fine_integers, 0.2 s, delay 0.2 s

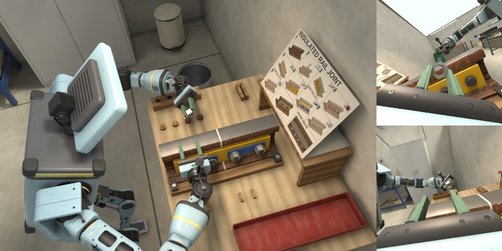R 486 -52 264, 0 100 0, 100 0 0, 53. L 527 149 218, -2 -98 18, -75 -11 -65, 35. Base. Camera 458 -764 1316, 4 61 -79, 97 -21 -12
48631,-5171,26390,-12092,-12055,-12080,5299,52668,14931,21839,6804,-15437,18316,3534,0,0,0

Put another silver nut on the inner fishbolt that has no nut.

48621,-5190,26395,-12089,-12054,-12082,5299,50508,5786,24869,1629,-15772,18532,2053,18,8,-2
